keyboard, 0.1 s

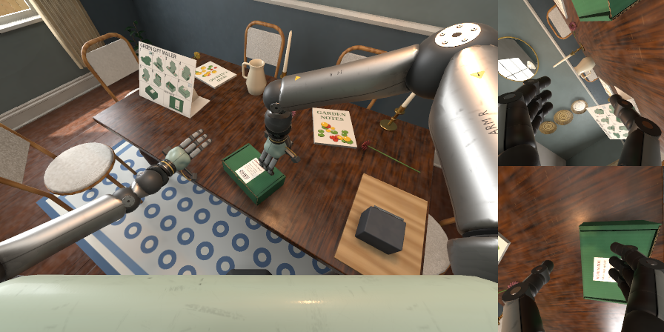R 111 581 434, 13 98 13, -74 18 -65, 87, tips 0 -53 145, 23 53 146, 0 52 146, -23 52 147. L -197 552 493, 48 18 86, -59 79 17, 92, tips 0 55 145, 23 -54 147, 0 -54 147, -23 -53 147. Base. Head 0 55. Camera 1498, 0 82 57, 100 0 0

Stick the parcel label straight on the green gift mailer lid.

R> d10 r5 s18 z4
